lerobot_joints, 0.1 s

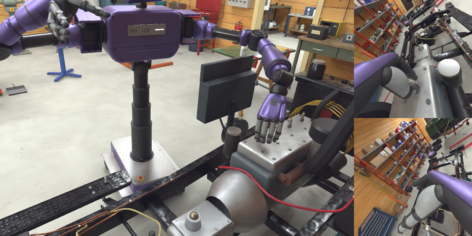R joints 74 75 -22 145 57 -98 148, 623 -460 1492, 85 45 -27, 43 -89 -14, 168, tips 26 -19 216, 37 182 218, 7 183 219, -22 184 213, -49 181 180. L joints 90 44 -101 72 115 -46 -40, 910 360 902, 1 1 -100, -55 83 0, 26, tips 26 -56 217, 37 -108 220, 7 -108 219, -22 -109 213, -48 -112 191. Torso joints 493. Camera 1799 -674 1677, -77 43 -47, 46 88 5
{"right_j1.pos": 73.9, "right_j2.pos": 74.9, "right_j3.pos": -22.2, "right_j4.pos": 144.8, "right_j5.pos": 57.1, "right_j6.pos": -98.1, "right_j7.pos": 147.7, "right_grip.pos": 100, "right_thumb_x.pos": 26.3, "right_thumb_y.pos": -18.5, "right_thumb_z.pos": 216.2, "right_index_x.pos": 36.8, "right_index_y.pos": 182.4, "right_index_z.pos": 218.3, "right_middle_x.pos": 7.0, "right_middle_y.pos": 183.1, "right_middle_z.pos": 219.3, "right_ring_x.pos": -21.9, "right_ring_y.pos": 183.8, "right_ring_z.pos": 212.8, "right_little_x.pos": -49.1, "right_little_y.pos": 180.7, "right_little_z.pos": 180.0, "left_j1.pos": 89.7, "left_j2.pos": 44.0, "left_j3.pos": -100.7, "left_j4.pos": 71.8, "left_j5.pos": 114.8, "left_j6.pos": -45.8, "left_j7.pos": -40.5, "left_grip.pos": 16, "left_thumb_x.pos": 25.9, "left_thumb_y.pos": -55.6, "left_thumb_z.pos": 217.5, "left_index_x.pos": 36.8, "left_index_y.pos": -107.6, "left_index_z.pos": 219.6, "left_middle_x.pos": 7.2, "left_middle_y.pos": -108.2, "left_middle_z.pos": 219.0, "left_ring_x.pos": -22.0, "left_ring_y.pos": -108.6, "left_ring_z.pos": 212.6, "left_little_x.pos": -48.4, "left_little_y.pos": -112.3, "left_little_z.pos": 191.1, "t1.pos": 493.3}

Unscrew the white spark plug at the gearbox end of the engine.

{"right_j1.pos": 73.7, "right_j2.pos": 75.0, "right_j3.pos": -22.2, "right_j4.pos": 144.9, "right_j5.pos": 57.0, "right_j6.pos": -97.9, "right_j7.pos": 147.7, "right_grip.pos": 100, "right_thumb_x.pos": 26.1, "right_thumb_y.pos": -18.5, "right_thumb_z.pos": 216.2, "right_index_x.pos": 36.9, "right_index_y.pos": 182.3, "right_index_z.pos": 218.3, "right_middle_x.pos": 6.9, "right_middle_y.pos": 183.1, "right_middle_z.pos": 219.3, "right_ring_x.pos": -22.0, "right_ring_y.pos": 183.8, "right_ring_z.pos": 212.8, "right_little_x.pos": -49.1, "right_little_y.pos": 180.7, "right_little_z.pos": 180.0, "left_j1.pos": 86.4, "left_j2.pos": 40.2, "left_j3.pos": -95.2, "left_j4.pos": 62.4, "left_j5.pos": 121.7, "left_j6.pos": -57.0, "left_j7.pos": -60.1, "left_grip.pos": 16, "left_thumb_x.pos": 25.6, "left_thumb_y.pos": -55.6, "left_thumb_z.pos": 217.4, "left_index_x.pos": 36.8, "left_index_y.pos": -107.5, "left_index_z.pos": 219.6, "left_middle_x.pos": 7.2, "left_middle_y.pos": -108.4, "left_middle_z.pos": 219.0, "left_ring_x.pos": -22.0, "left_ring_y.pos": -107.9, "left_ring_z.pos": 212.6, "left_little_x.pos": -48.4, "left_little_y.pos": -112.7, "left_little_z.pos": 191.1, "t1.pos": 494.0}
